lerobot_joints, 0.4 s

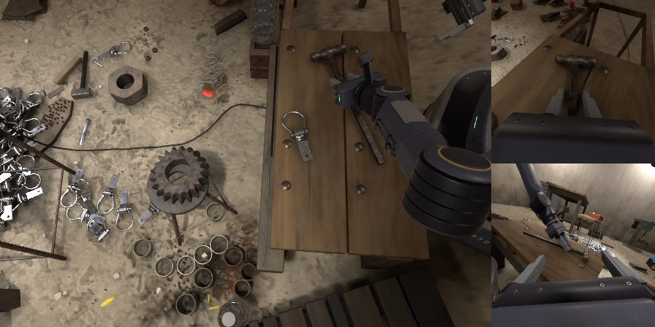R joints 33 45 -2 134 91 71 -34, 381 -117 447, 53 84 -7, 79 -47 39, 110. L joints 35 55 37 120 9 -18 101, 502 82 360, 56 -53 -64, -69 -73 0, 36. Torso joints 29. Camera 428 640 1142, 22 -29 -93, -87 -48 -6
{"right_j1.pos": 32.6, "right_j2.pos": 45.2, "right_j3.pos": -1.9, "right_j4.pos": 134.2, "right_j5.pos": 90.7, "right_j6.pos": 70.5, "right_j7.pos": -33.7, "right_grip.pos": 100, "left_j1.pos": 35.4, "left_j2.pos": 55.1, "left_j3.pos": 37.2, "left_j4.pos": 120.0, "left_j5.pos": 9.2, "left_j6.pos": -18.3, "left_j7.pos": 100.6, "left_grip.pos": 33, "t1.pos": 28.8}

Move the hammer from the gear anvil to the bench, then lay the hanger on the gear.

{"right_j1.pos": 32.6, "right_j2.pos": 45.2, "right_j3.pos": -1.9, "right_j4.pos": 134.2, "right_j5.pos": 90.7, "right_j6.pos": 70.5, "right_j7.pos": -33.6, "right_grip.pos": 100, "left_j1.pos": 34.8, "left_j2.pos": 52.5, "left_j3.pos": 37.6, "left_j4.pos": 120.6, "left_j5.pos": 10.8, "left_j6.pos": -17.1, "left_j7.pos": 101.1, "left_grip.pos": 33, "t1.pos": 28.7}
